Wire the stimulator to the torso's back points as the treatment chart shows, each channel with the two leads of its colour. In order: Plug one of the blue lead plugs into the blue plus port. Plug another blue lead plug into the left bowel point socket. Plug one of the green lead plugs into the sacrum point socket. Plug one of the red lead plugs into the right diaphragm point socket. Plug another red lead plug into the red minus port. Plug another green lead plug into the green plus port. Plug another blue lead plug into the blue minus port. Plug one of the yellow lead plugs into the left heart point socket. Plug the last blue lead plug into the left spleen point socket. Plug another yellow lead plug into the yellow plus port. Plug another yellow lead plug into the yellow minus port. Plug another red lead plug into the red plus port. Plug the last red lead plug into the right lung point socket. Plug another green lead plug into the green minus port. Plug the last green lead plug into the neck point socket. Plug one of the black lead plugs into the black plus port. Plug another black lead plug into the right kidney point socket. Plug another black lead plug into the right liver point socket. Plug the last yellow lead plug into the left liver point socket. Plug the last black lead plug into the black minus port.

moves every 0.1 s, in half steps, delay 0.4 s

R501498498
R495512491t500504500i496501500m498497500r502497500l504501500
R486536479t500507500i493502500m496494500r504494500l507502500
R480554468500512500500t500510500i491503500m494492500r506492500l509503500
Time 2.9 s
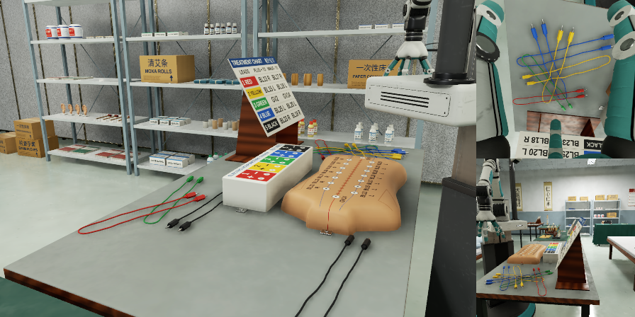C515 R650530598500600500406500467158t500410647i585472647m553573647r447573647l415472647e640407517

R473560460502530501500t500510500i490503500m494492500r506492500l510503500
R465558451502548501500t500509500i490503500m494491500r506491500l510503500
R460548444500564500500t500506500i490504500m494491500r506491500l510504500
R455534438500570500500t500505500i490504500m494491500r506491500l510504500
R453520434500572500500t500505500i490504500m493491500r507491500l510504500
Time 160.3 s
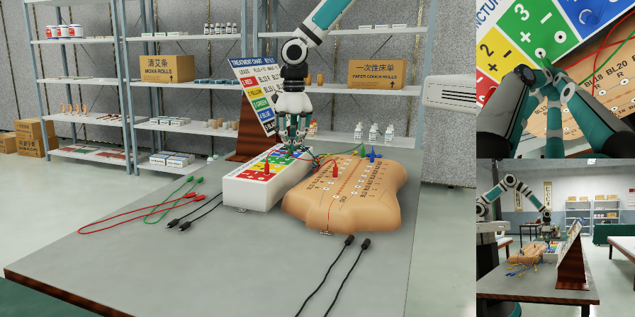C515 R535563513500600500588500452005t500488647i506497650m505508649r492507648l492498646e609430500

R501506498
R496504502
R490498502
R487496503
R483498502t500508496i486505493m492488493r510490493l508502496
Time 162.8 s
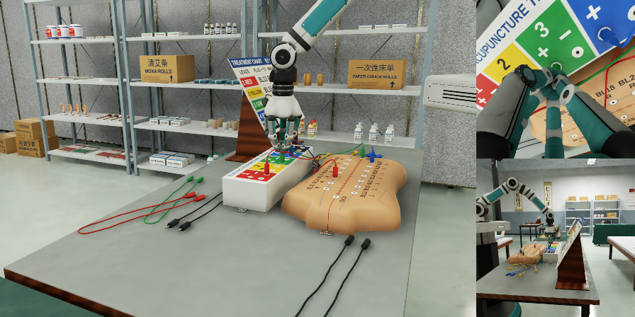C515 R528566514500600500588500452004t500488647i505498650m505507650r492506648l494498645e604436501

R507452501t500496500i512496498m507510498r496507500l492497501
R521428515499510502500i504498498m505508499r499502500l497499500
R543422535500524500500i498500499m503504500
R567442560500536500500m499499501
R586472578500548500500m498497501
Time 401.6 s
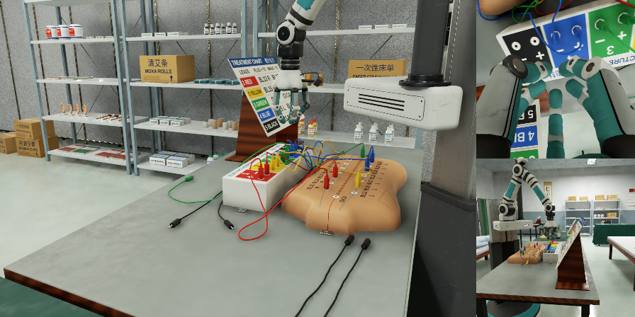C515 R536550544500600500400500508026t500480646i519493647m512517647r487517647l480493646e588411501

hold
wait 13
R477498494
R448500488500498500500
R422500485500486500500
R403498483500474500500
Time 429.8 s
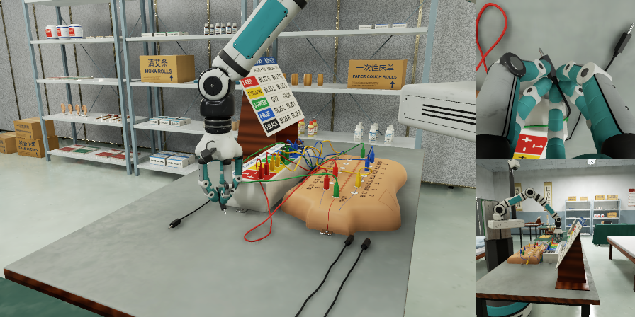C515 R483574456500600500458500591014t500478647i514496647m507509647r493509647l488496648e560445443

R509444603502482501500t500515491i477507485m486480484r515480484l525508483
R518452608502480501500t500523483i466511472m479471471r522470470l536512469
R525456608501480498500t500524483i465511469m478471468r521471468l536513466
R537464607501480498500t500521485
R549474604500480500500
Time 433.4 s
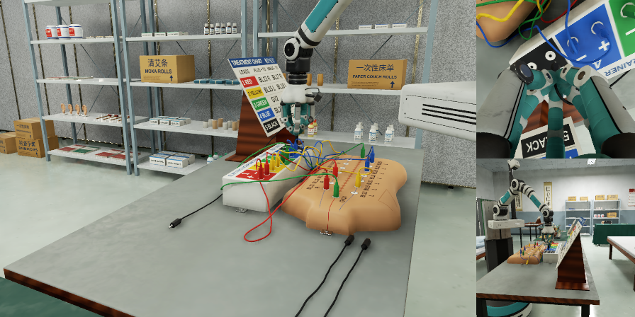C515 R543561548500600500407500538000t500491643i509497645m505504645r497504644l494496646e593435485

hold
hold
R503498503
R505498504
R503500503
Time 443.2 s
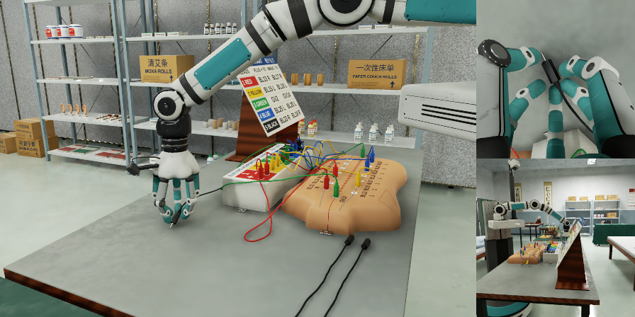C515 R461589456500600498543502590030t500459646i520494647m508512647r492511647l480494646e549475443

R503494500t500505500i494502499m497495499r504495499l505501500
R503492500t500505500i494502499m496495500r505494501l505502500
R504490498t500505500i495502500m496495502r504495502l505502500
R504488498t500505500i495502500m496495502r505494500l505502500
R503484500t500505500i494502499m495493498r505493497l506502499
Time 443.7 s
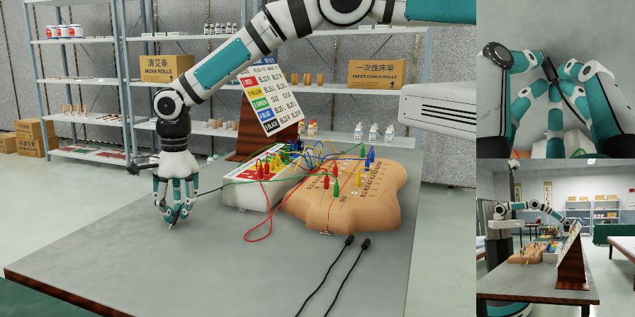C515 R461589456500600498543502590021t500464646i515495647m506508647r494508647l484495647e550475443

R503478500t500505500i492503500l506502499
R503472500t500505500i492504500m494493496l507503499
R507456503502500501500t500505500i491505499l508504501
R514440509503500500500t500505500i493505498l509505500
R517416517t500505500i496504497l506504497
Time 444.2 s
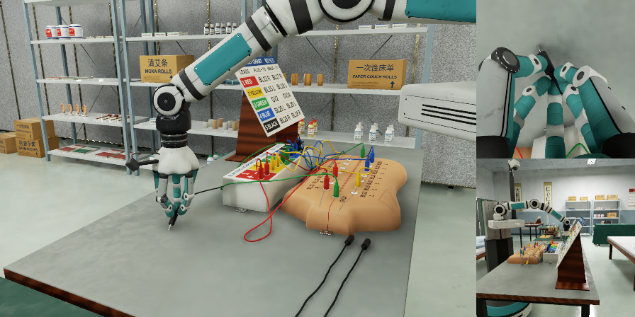C515 R461585456500600498543502590012t500473646i510495649m505506651r495505651l488494648e550473443

R524400525501500498500t500505500l504504494
R534398541501494498500t500505500r504497498
R543410558500486500500t500505500m497496498
R553432577500480500500t500505500l504504497
R560452590501476498500t500501499i494504497m496494497r505496497l505504497
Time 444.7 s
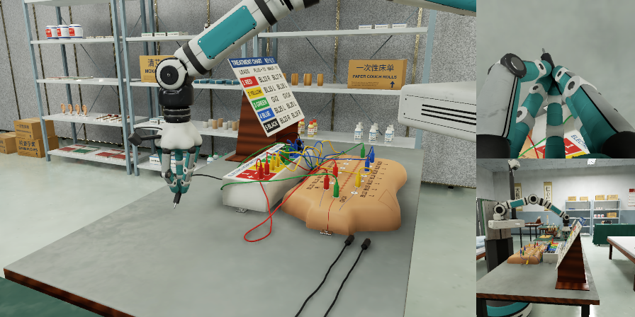C515 R464567460499600500543500590008t500479647i509495651m505506651r494505651l490494651e555457444

R564466596500474497500t500511493i477509487m485479486r516481486l520509487
R563470597498474499500t500521486i461514473m476466471r525468471l533512474
R563472597500474500500t500527481i453517460m470460457r531461458l540515461
R565472597501474498500t500524483m471461458r531463459l540516462
R571476594501474498500t500519486i454518458
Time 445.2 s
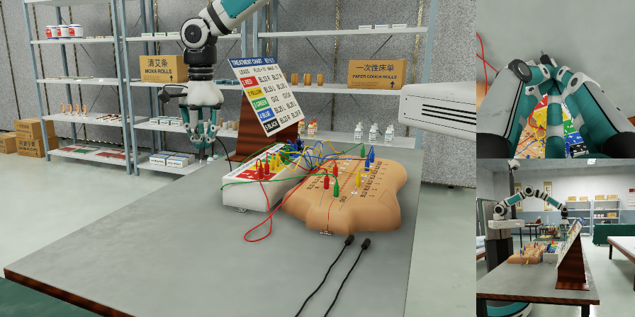C515 R480550484500600499522501598003t500486645i508495650m504505650r494504650l491495648e565441453

R576478590501474498500m472462459
R587484581500474500500t500501500i482508490m490488492r513489491l514508491
R595490570500474500500t500510493i466513475m481475477r523475477l527513477
R602494562503474500500t500519485i453517457m473464460r530464459l538517461
R605496557503474500500m472463460r531464459l539516461
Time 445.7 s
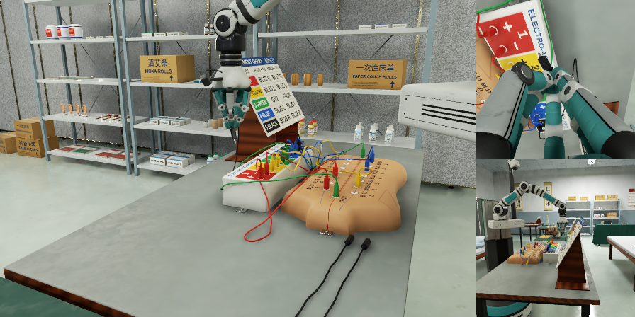C515 R497544508500600500500500600000t500492642i507496651m503502649r494502650l492494648e576434464

R608498554500474500500
R609500550500474500500i453517458
R612504540501472498500
R616508525501472498500l538518462
R618512511501474498500
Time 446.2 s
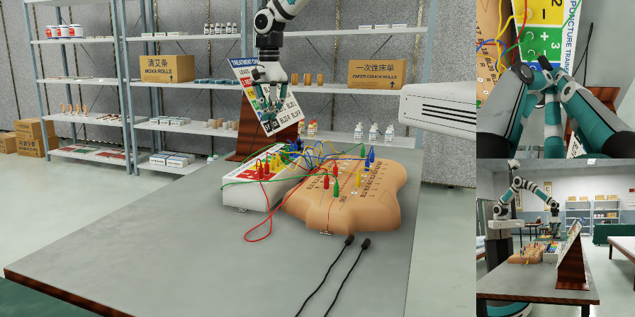C515 R527543527499600500472500596000t500492642i507495651m503502649r493502650l492494648e590425470

R619518499501474498500
R614530492500474500500
R606542491500474500500
R579558492500474497500
R546566494500476497500
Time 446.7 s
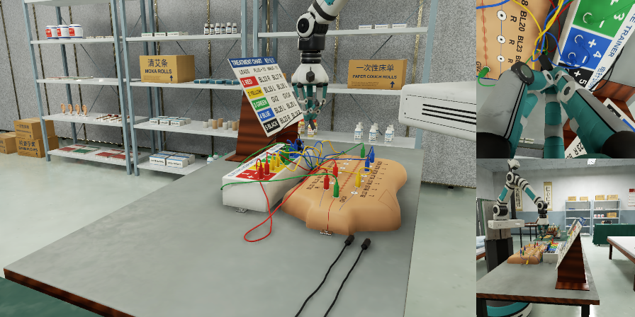C515 R559547532499600500449499586000t500492642i507496651m503502649r493502650l492493648e604417471

R521560496501482498500
R510544498500488500500
R504522498
hold
hold
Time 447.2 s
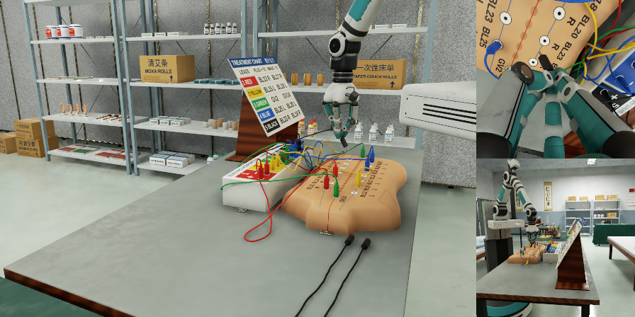C515 R573562531500600500433500574000t500492642i507496651m503502649r493502650l492493648e607420477

hold
R495502493
R489506491
R489508491
R492506494
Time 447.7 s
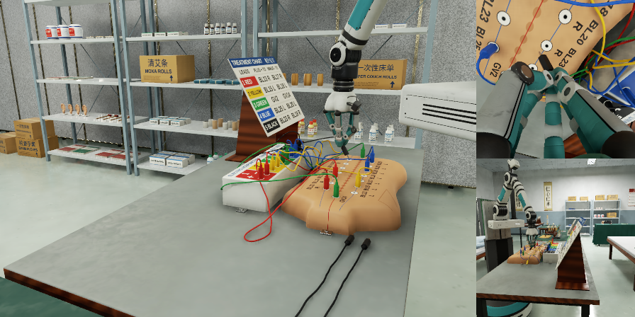C515 R574565531500600499431500572000t500492642i507496651m503502649r493502650l492493648e606421478

R497504497
R500504500
R503506500
R504506501
R506506499
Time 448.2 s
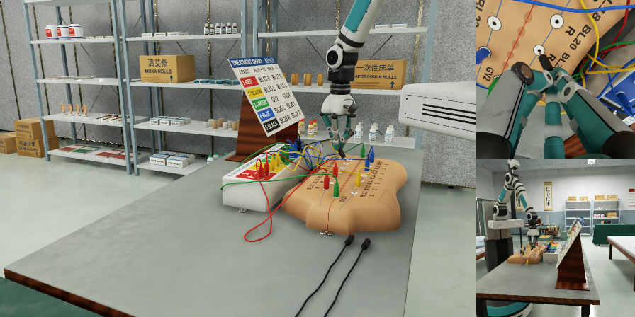C515 R571567529500600499431500572000t500492642i507496651m503502649r493502650l492493648e604422479

R508504496
R512500492
R516496490m473465461
R520498488
R523500485
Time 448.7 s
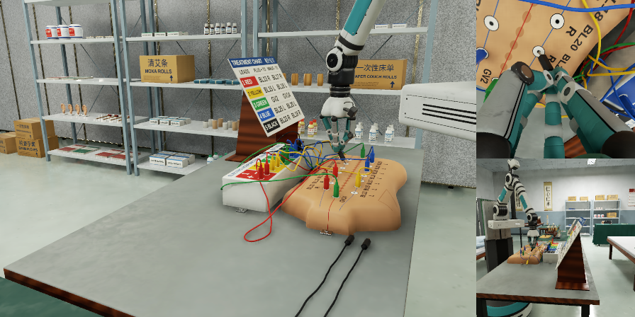C515 R571569529500600500431500572000t500492642i507496651m503502649r493502650l492493648e604423480

R524500483
R521502486
R515510491
R508516496
R504518498
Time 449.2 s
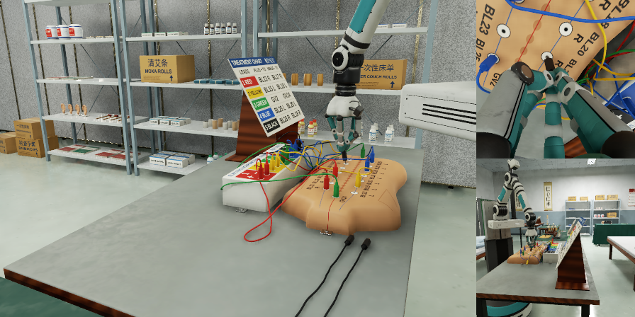C515 R576568526500600500431500572000t500492642i507496651m503502649r493502650l492493648e606421478

R503520497
R503516497
hold
hold
R504510495t500517488i457516463m476468466r528468465l535517466
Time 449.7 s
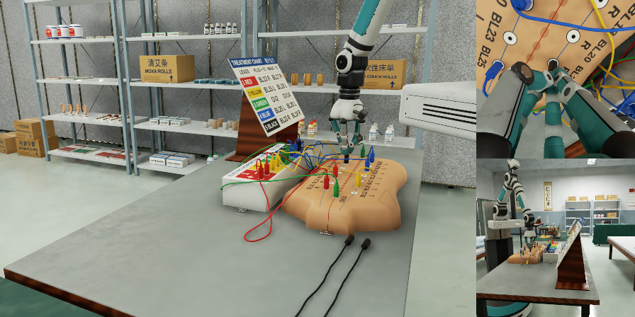C515 R577571526500600500431500572000t500492642i507496651m503502649r493502650l492492648e606422479

R504508495t500506496i477510484m487484485r516484483l519511483
R504506495t500492503i502501494m503505496r500506495l497503496
R504498495t500487505i515496498m507510497r497511496l489500499
R504472498t500484506i519495498m512516497r493517496l487500500
R504442498t500487505i512496498l488499501
R503422497t500497501i504499499m506508501r496508501l495499501
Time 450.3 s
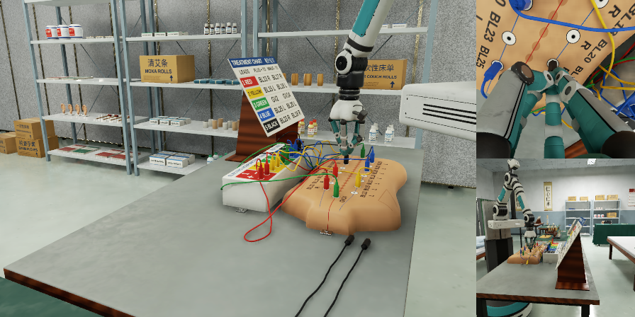C515 R577571526500600499431500572000t500492641i508497649m503505648r493504648l491495645e606422480

R503416497t500501500m501502501r499502502
R503428500m499499501l501500501
R502448501i499500500
R502474501r500499500
hold
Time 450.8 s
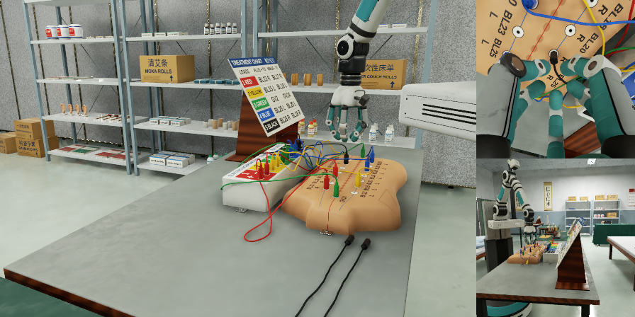C515 R577554526500600500431500572028t500478647i521493647m513518646r488518646l479493647e611414471

hold
hold
hold
B502496500
B506486500
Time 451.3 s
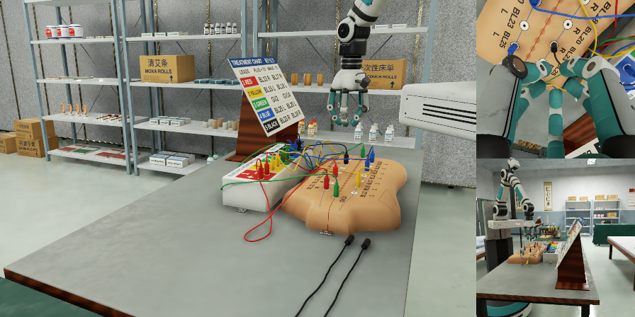C515 R577549526500600499431500572026t500479647i520493647m512517647r488517647l480494647e613412467

R504498501 B512472500
B517460499
B520452499
B522449499
B521452500
B517460500
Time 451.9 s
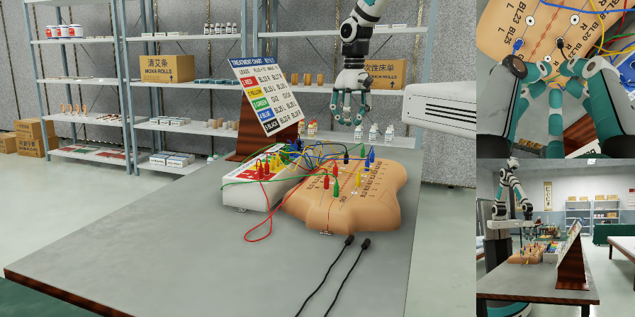C515 R586549534500600500431500572026t500479647i520493647m512517647r488517647l480494647e622412475

B512472499
B506486499
hold
hold
hold
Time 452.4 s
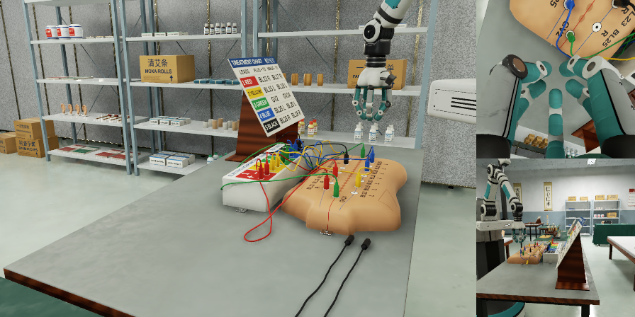C515 R605549551500600499431500573026t500479647i520493647m512517647r488517647l480494647e641412492

hold
hold
hold
hold
R491502472
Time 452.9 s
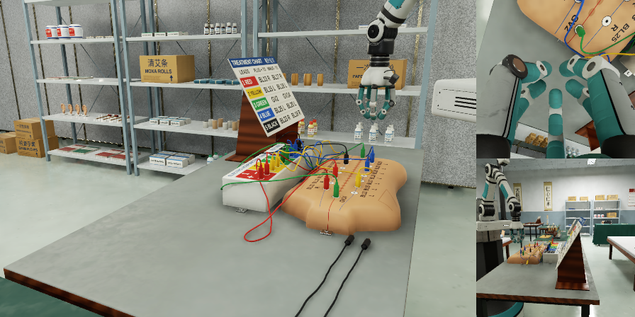C515 R605549551500600500431500573026t500479647i520493647m512517647r488517647l480494647e642412492

R479504444502498501500
R469502418503488500500
R461500399500478500500
R456498387500468500500
R455498381499460502500
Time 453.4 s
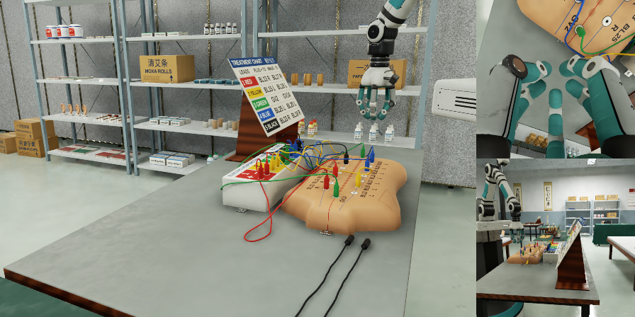C515 R604550548500600499431500573026t500479647i520493647m512517647r488517647l480494647e641411490

R453500380499456502500
R453500380497454500500
R452498378497454500500
R452498378499456502500
R452498378499456502500
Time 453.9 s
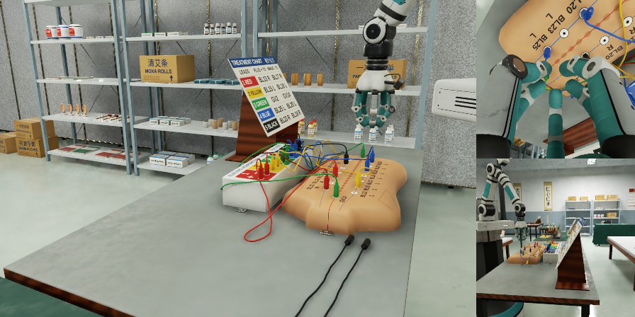C515 R592550519500600501414500551026t500479647i520493647m512517647r488517647l480494647e639406476

R453498380497456500500
R453498380497456500500
R451500380497456500500
R449498379497454500500
R451498380499454502500
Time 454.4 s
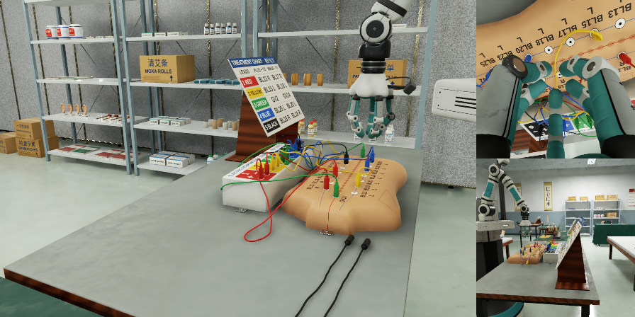C515 R579550485500600501401500511026t500479647i520493647m512517647r488517647l480494647e635405464

R451498380499456502500
R451502380497456500500
R454520385497456500500
R458546399497456500500
R470582432497456500500
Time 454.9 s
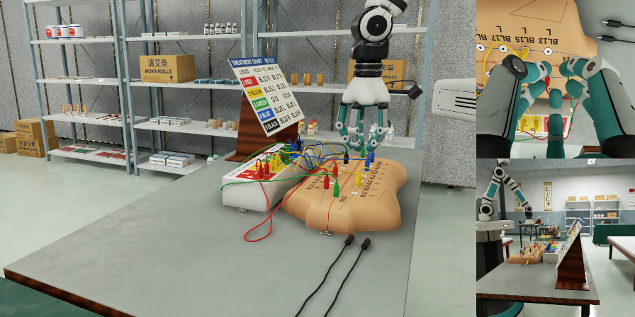C515 R565550452500600502405501469026t500479647i520493647m512517647r488517647l480494647e628408452

R484610466497456500500
R495610491497456500500
R500594500499458502500
R503570503497468503500
R502548501499480502500
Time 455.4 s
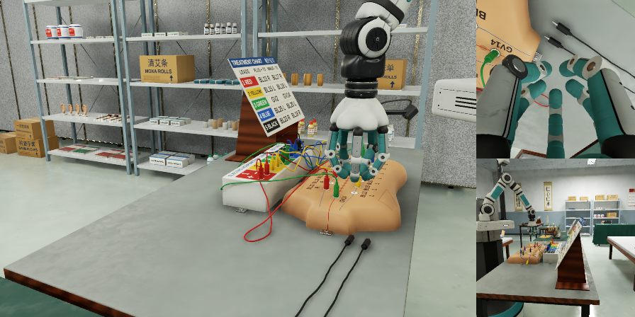C515 R555564427501600501426501433026t500479647i520493647m512517647r488517647l480494647e610420441

R500524503
R502508501499498502500
hold
hold
hold
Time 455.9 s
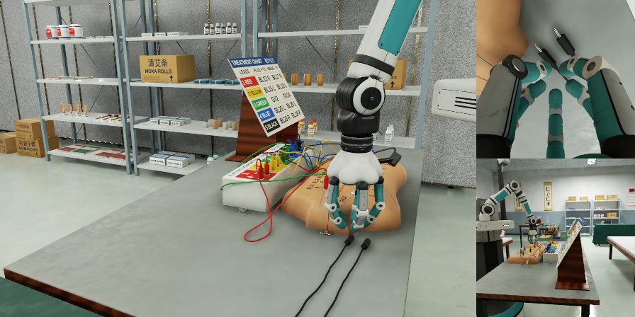C515 R554584426500600500448501415026t500479647i520493647m512517647r488517647l480494647e599431438

hold
R500498503
hold
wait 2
Rt500487499
R502500501
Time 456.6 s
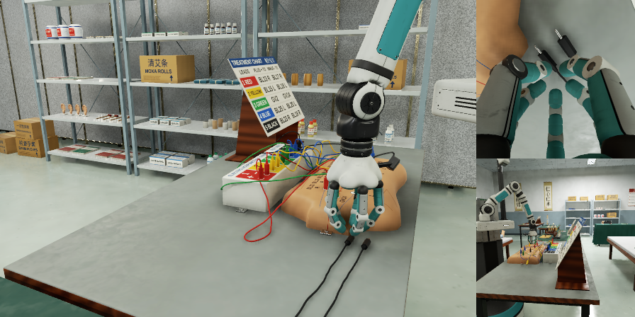C515 R554585427500600500448500414026t500479647i520493647m512517647r488517647l480494647e599431438

Rt500486500
Rt500489501
hold
Rt500496500
hold
hold
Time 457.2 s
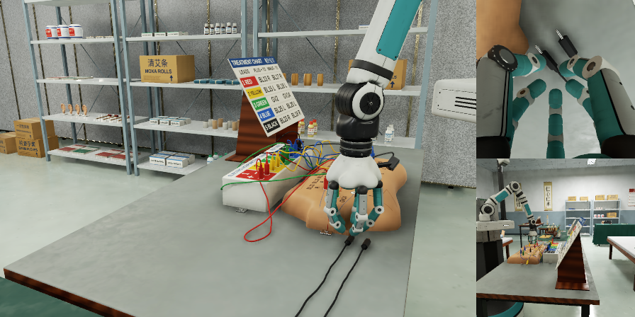C515 R554585427500600500448500414036t500465646i520493647m512517647r488517647l480494647e599431438

hold
R499516502503500500500
R497532503504502498500
R499534504
R500524503
R502516501
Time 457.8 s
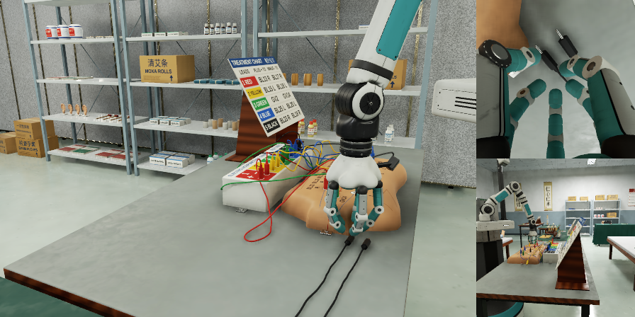C515 R554587427500600501448501415039t500460647i520493647m512517647r488517647l480494647e598432438

R503512500
R503506500
hold
hold
hold
